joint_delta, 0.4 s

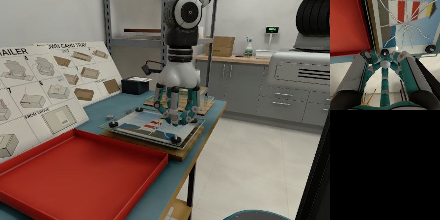R joints -52 28 118 0 34 -165, 346 365 106, 0 0 -100, -81 -59 0, 22, tips 0 -18 145, 18 -6 146, 11 16 145, -11 15 145, -17 -6 146. Torso joints 763. Base. Camera 116 820 315, 48 -81 -34, -86 -51 3

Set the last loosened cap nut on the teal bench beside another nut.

R505499502500501510485t500502499i494503497m496496497r505497498l505502497 B500500500
